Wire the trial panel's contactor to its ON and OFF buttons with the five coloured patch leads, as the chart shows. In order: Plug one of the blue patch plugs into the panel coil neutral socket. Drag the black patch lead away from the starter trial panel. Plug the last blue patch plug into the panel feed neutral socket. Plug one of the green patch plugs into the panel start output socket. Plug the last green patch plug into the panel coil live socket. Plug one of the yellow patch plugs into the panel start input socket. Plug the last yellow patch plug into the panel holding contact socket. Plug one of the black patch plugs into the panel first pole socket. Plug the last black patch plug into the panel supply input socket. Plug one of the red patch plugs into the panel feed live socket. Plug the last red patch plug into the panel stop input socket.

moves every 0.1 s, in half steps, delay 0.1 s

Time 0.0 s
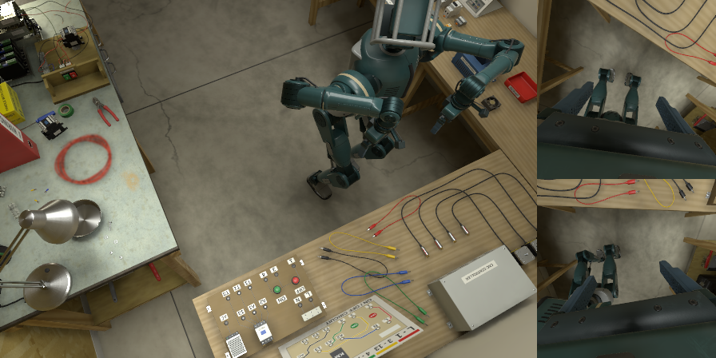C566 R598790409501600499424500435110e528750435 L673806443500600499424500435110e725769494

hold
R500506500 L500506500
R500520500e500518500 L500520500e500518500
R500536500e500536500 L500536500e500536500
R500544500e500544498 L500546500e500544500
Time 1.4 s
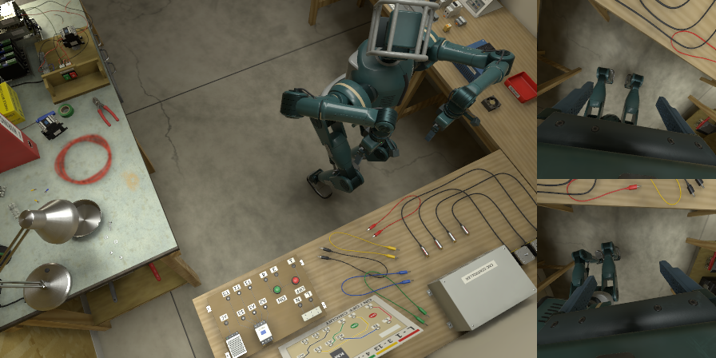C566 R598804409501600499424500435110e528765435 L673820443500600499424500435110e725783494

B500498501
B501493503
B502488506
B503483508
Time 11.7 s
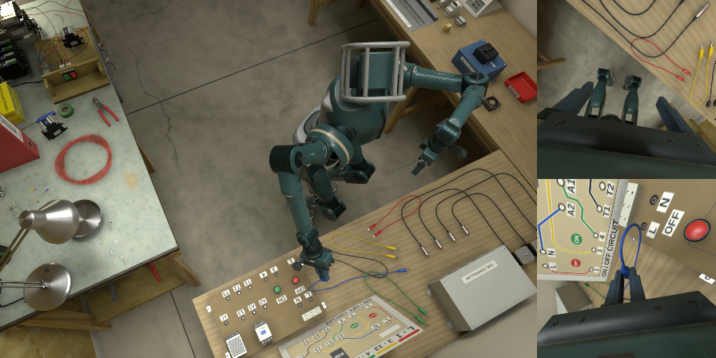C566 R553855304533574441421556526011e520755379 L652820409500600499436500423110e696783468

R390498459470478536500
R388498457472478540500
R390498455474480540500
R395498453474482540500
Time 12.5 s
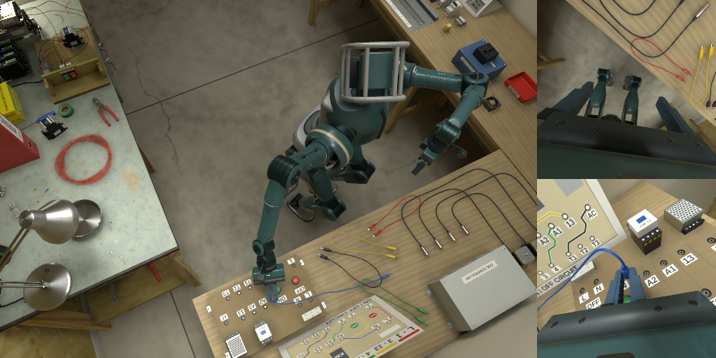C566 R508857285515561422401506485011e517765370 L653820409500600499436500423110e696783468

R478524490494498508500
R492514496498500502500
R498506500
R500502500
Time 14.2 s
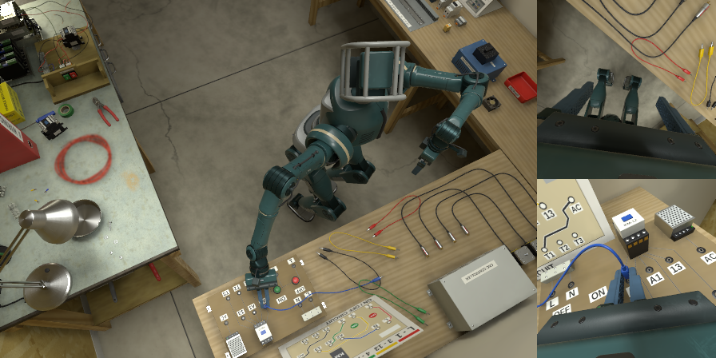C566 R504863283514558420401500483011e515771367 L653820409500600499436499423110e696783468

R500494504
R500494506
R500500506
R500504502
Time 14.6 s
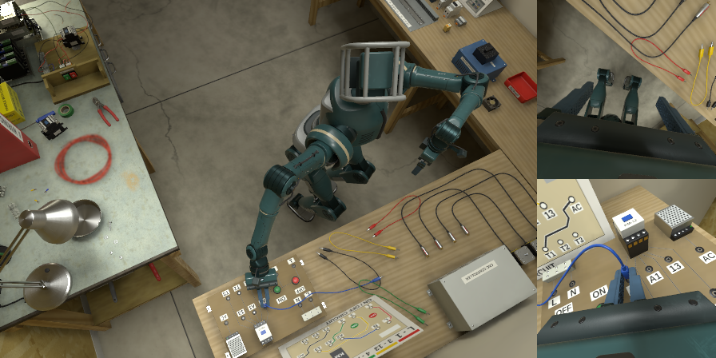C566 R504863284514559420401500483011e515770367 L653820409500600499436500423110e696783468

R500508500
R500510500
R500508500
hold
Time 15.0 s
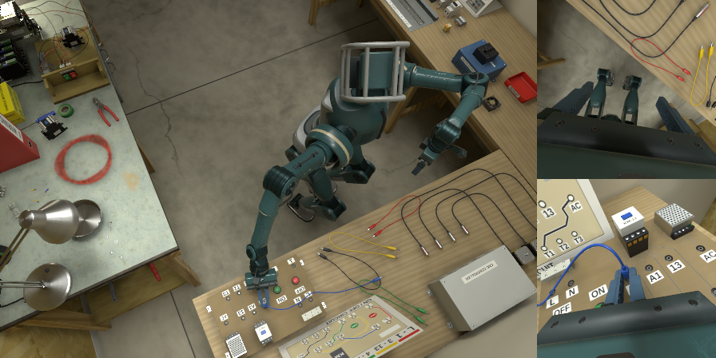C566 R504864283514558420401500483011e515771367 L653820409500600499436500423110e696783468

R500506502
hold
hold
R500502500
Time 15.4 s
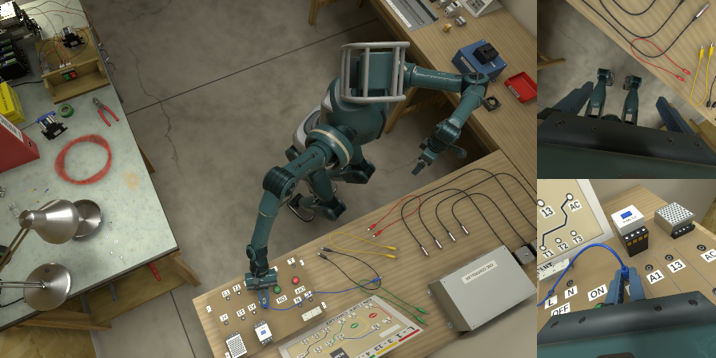C566 R504864283514558420401500483011e515771367 L653820409500600499436500423110e696783468

R500502498
R502500496
R502500492
hold
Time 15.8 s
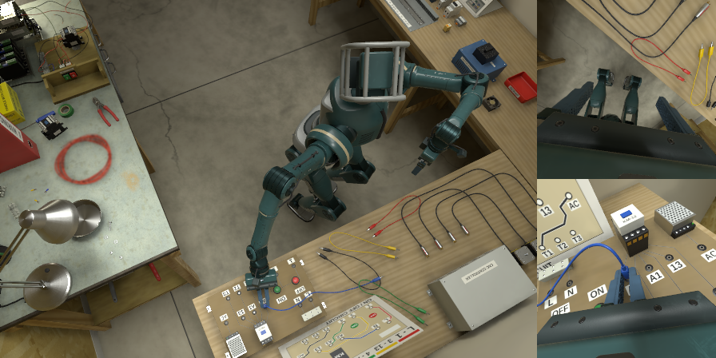C566 R504864283514559421401500483011e515771366 L653820409500600499436500423110e696783468

hold
R500500496
R500500498
hold
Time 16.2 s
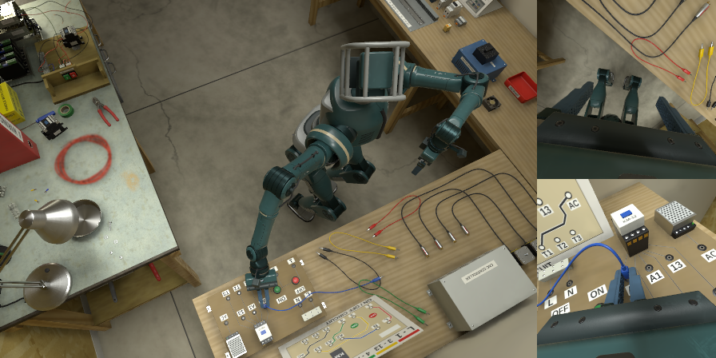C566 R504864283514559421401500483011e515771366 L653820409500600499436500423110e696783468

hold
R500508498
R500516498
R502522498
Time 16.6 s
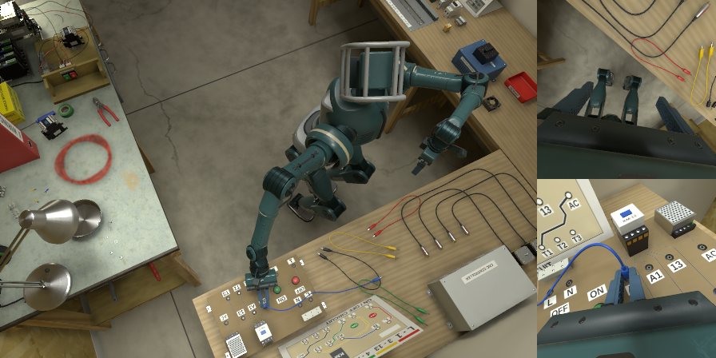C566 R504865283514559420401500483011e515771366 L653820409500600499436500423110e696783468

R502526498
R502526498
R500532498
hold
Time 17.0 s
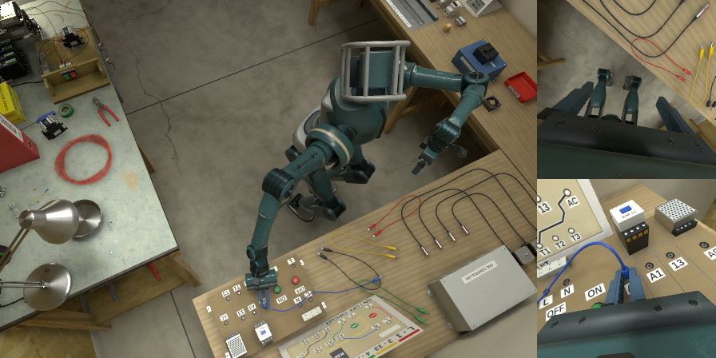C566 R504867283514557419401500483011e514774365 L653820409500600499436499423110e696783468

hold
hold
hold
R500510498
R500496498
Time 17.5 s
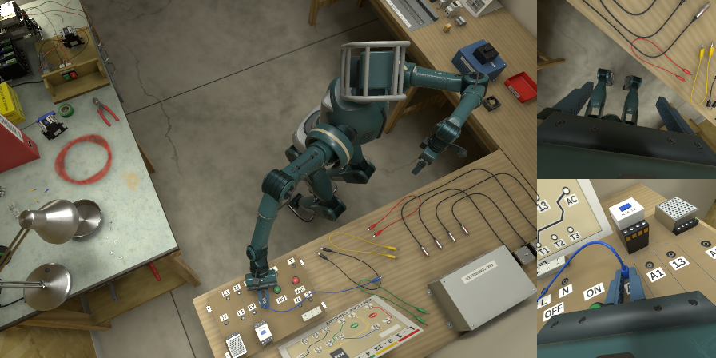C566 R504868283514557419401500483011e514774365 L653820409500600499436499423110e696783468

R500494498
hold
hold
R500498500500500500500
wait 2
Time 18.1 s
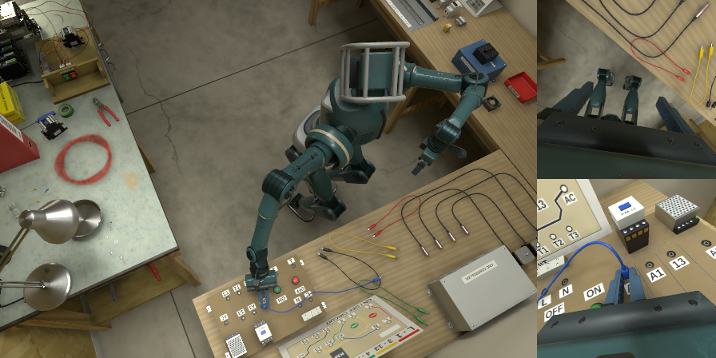C566 R504868283514559421401500483011e514773365 L653820409500600499436500423110e696783468

hold
R500498502500500500515
hold
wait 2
R500498502
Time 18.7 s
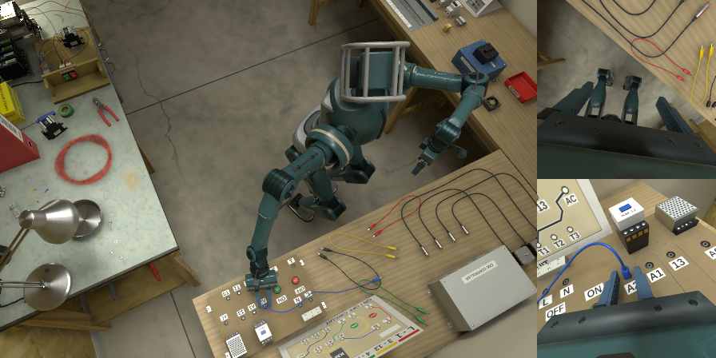C566 R504867283514559421401500483026e514773365 L653820409500600499436500423110e696783468

R500484506
R498464514498500500500
R494442522
R490426520
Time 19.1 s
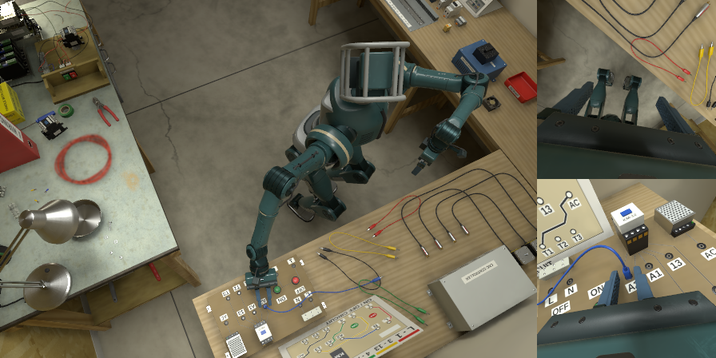C566 R504863284514559420401500483026e515769367 L653820409500600499436500423110e696783468

R488416506
R486416486
R482426458
R481440440
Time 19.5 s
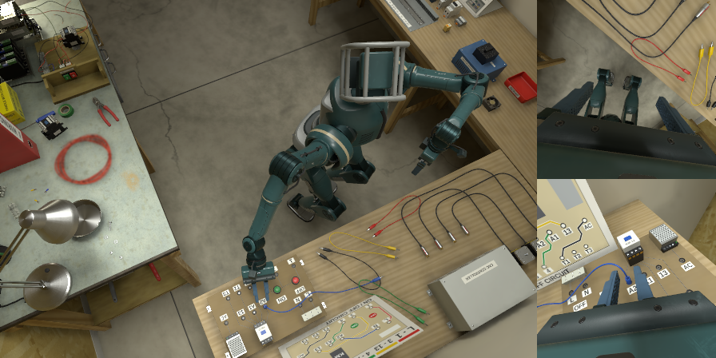C566 R501843285514559420401500483026e522758373 L653820409500600499436500423110e696783468

R483456442
R487470454
R492480470498502500500
R496490486
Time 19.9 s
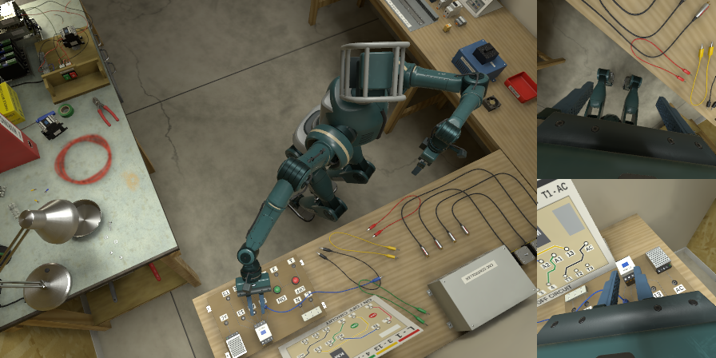C566 R498834273514559421401500483026e526760368 L653820409500600499436500423110e696783468

R498496496
hold
hold
B500500503
B500500514
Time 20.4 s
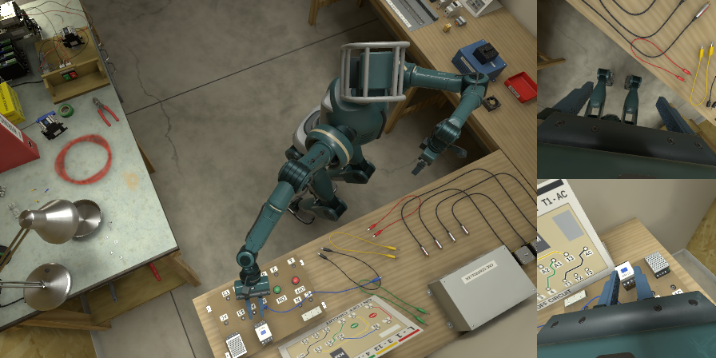C566 R497834272514559420401500483026e526760367 L653820409500600499436500423110e696783468

B500499530
B500499546
B500499557
B500499563
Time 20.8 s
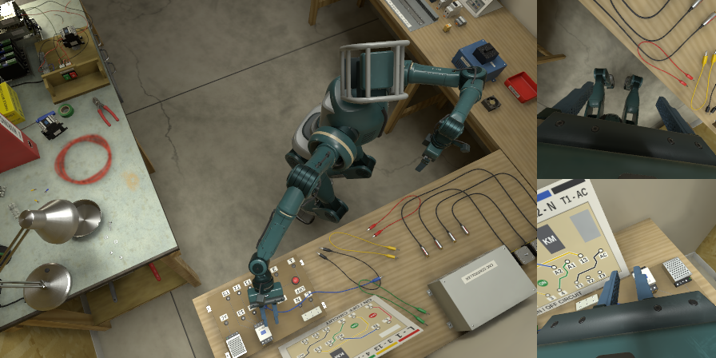C566 R514834265520559422403500475026e535760362 L657820414500600499443500418110e695783477

B499498563
B499498559
B500499548
B500500533
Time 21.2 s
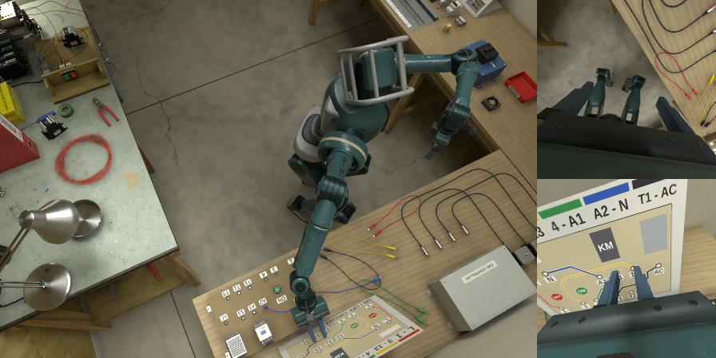C566 R557834254536559428410500456026e559760353 L666820430500600499461500408110e690783500

B500500516
hold
hold
hold
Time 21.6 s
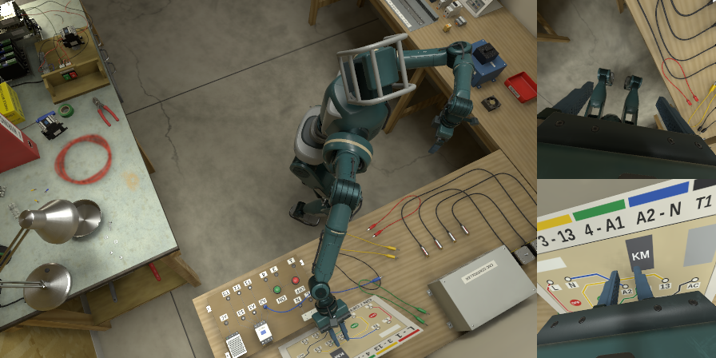C566 R567834253539559429412500452026e562760352 L668820433500600499466500406110e689783503

hold
hold
R506506510502500502500
R514514524506500502500
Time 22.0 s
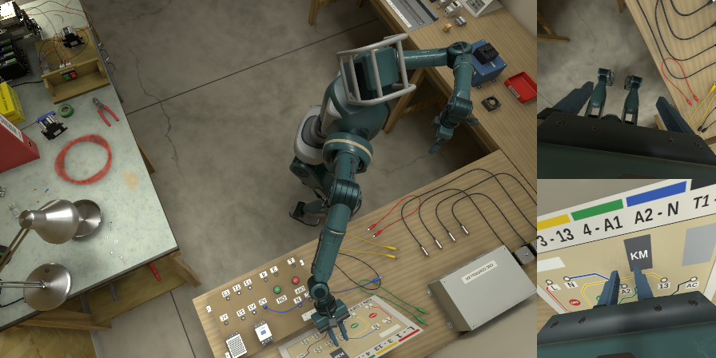C566 R567834253539559429412500452026e562760352 L668820433500600500466500406110e689783503

R526524544510502504500
R535534560514502508500
R545544577518502510500
R549550587520502510500
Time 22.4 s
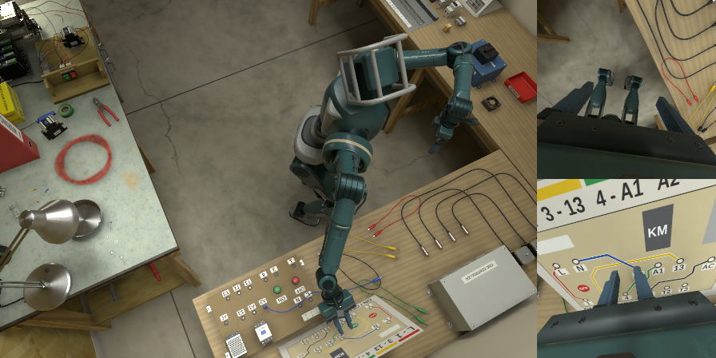C566 R573840264535566434412500453026e565756356 L668820433500600500466500406110e689783503

R553552591522502510500
R553554591522502510500e508482522
R553554591522502510500e476490518
R551554589520502510500e462500508
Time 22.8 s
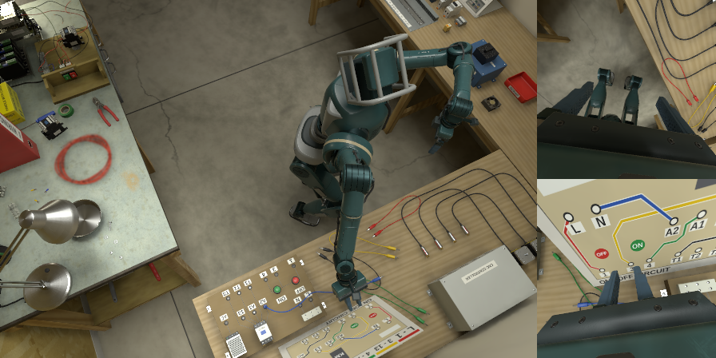C566 R587853286528580447411501455026e567750362 L668820433500600500466500406110e689783503

R545560579518502510500e430524489
R537566564518502510500e418550473
R526562542512502506500e440556467
R514554526508500504500e466548468
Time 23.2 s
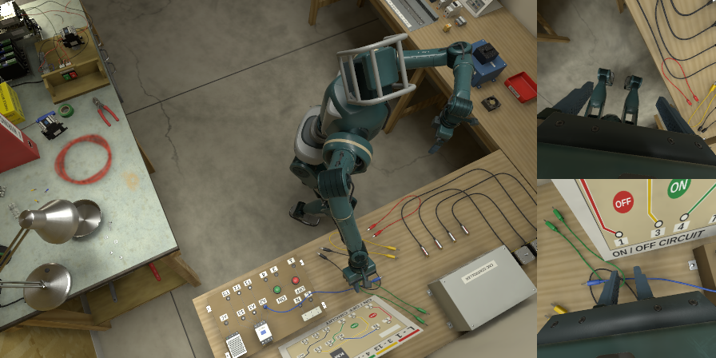C566 R594865300522587456410500456026e554756359 L667820433500600499466500406110e689783503

R508536512504500502500
R502520504
R500508500
hold
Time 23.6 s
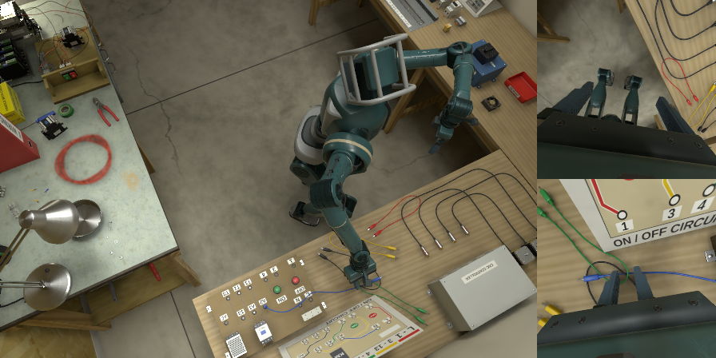C566 R596872302520588458410500457026e549764354 L668820433500600499466500406110e689783503

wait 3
R500502502
R502506502
R504510502
R504512500
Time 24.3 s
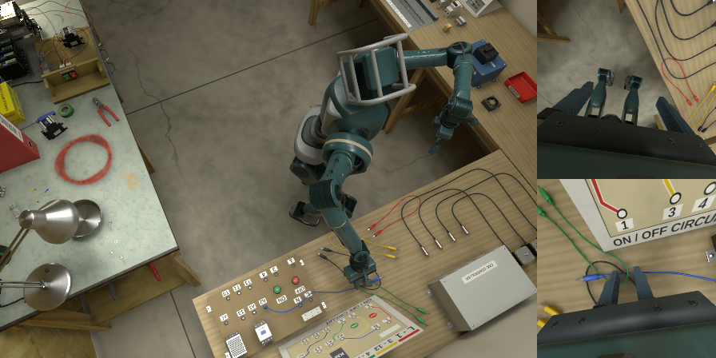C566 R596873302520588458410500457026e549765354 L668820433500600499466500406110e689783503

R502512500
R500510500
R498510500
R500510500
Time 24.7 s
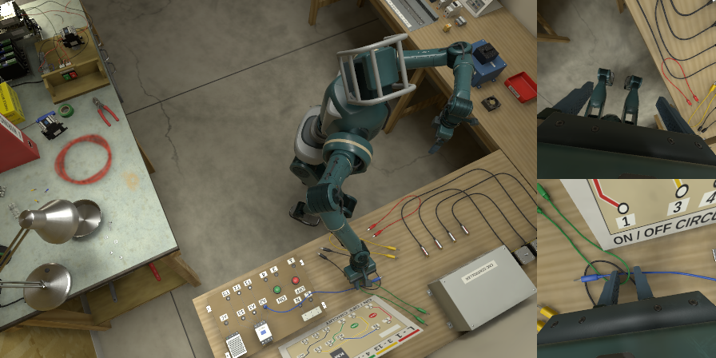C566 R596875302520588458410500457026e547768352 L668820433500600499466500406110e689783503

R500512500
R500512500
R500510500
R500510500
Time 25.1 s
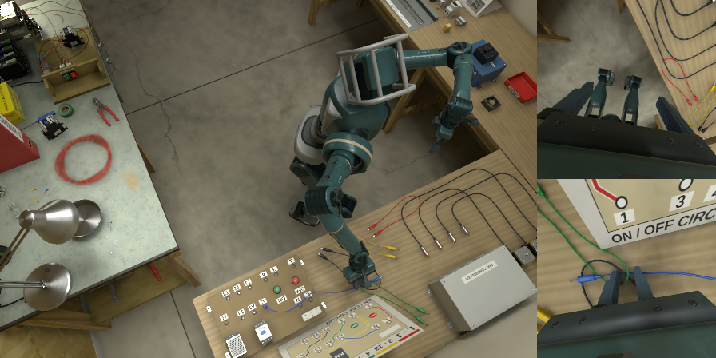C566 R596878302520588458410500457026e546771351 L668820433500600499466500406110e689783503

R500512500
R500512500
R500500500
hold
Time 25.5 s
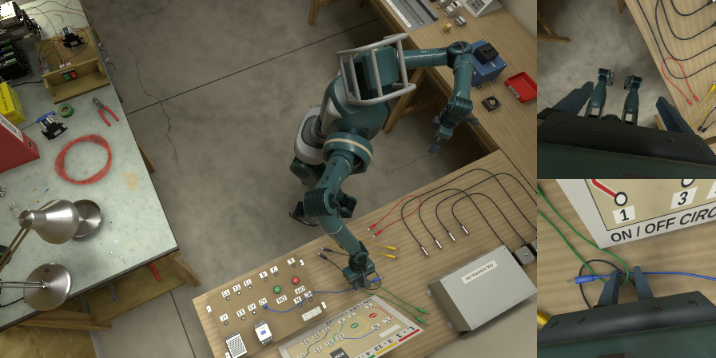C566 R596879302520588457410500457026e546771350 L668820434500600499466499406110e689783503

hold
hold
hold
hold
R500500500500500500474
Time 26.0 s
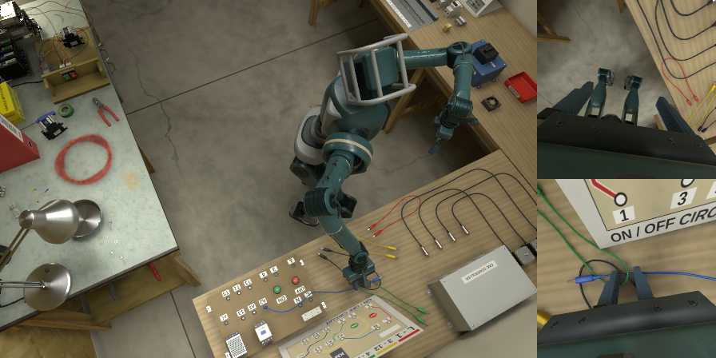C566 R596879302520588458410500457026e546771350 L668820433500600499466500406110e689783503

hold
hold
hold
hold
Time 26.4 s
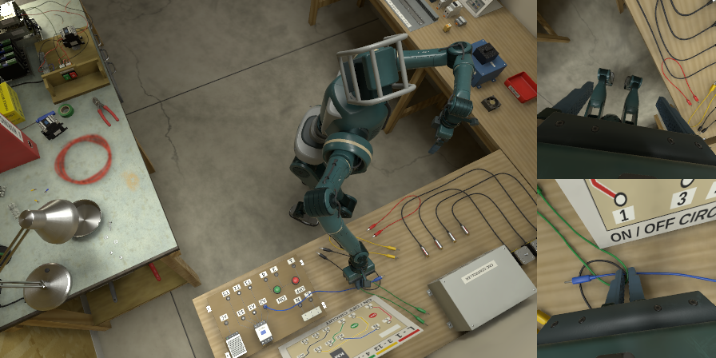C566 R596879302520588458410500457005e546771350 L668820433500600499466500406110e689783503

hold
R500498500
R500488500
R500482500
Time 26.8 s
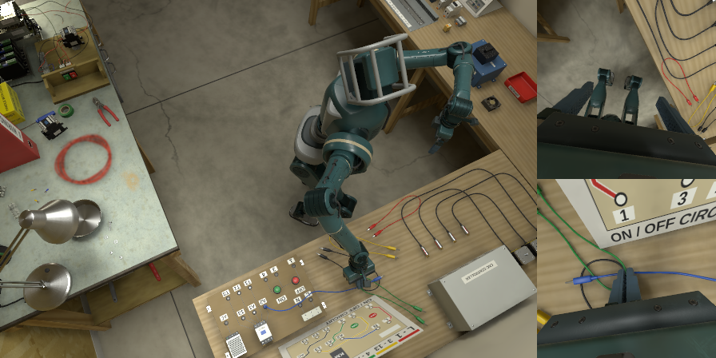C566 R596878302520588458410500457003e546770351 L668820433500600500466500406110e689783503

R500480500
R500484500
R500492500
hold
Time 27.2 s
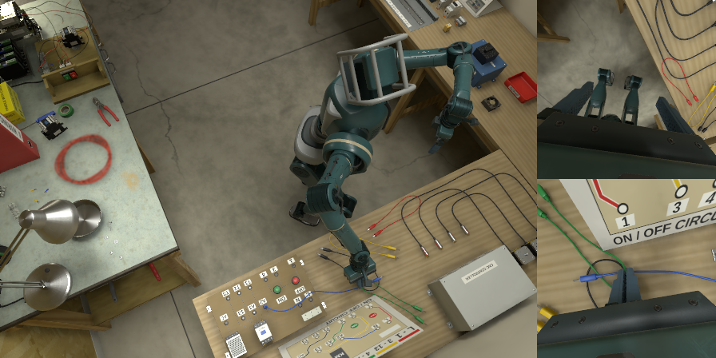C566 R597875302520588458410500457003e547767352 L668820433500600500466500406110e689783503

hold
hold
hold
R504496502
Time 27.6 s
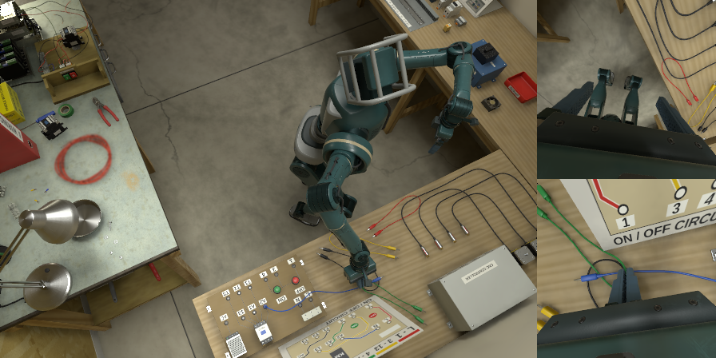C566 R597874302520588458410500457003e548767353 L668820433500600499466500406110e689783503

R510490506
R522486510
R532484514
R542486518
